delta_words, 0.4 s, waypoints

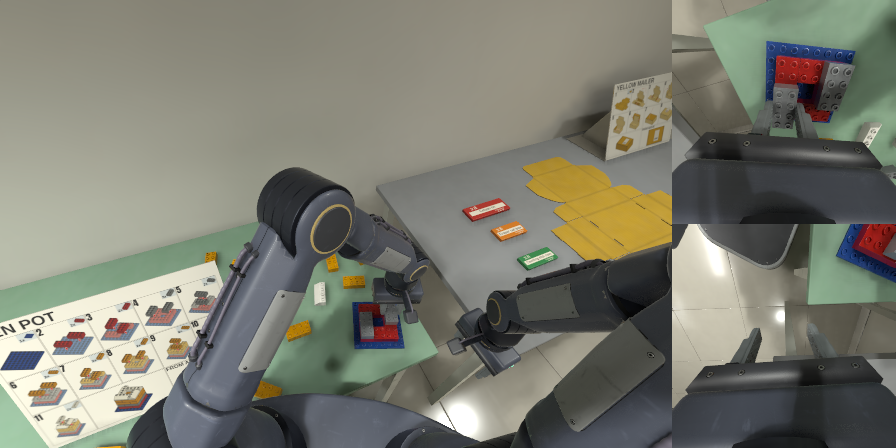R 294 669 210, 0 100 0, -41 0 91, 66. L 141 704 338, -1 100 0, -100 -1 -2, 30. Base. Camera 759, 0 74 67, 100 0 0

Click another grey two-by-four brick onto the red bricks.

R right 0 tipaway 0 L down 10 near 1 tipaway 0 close 30 B500500500
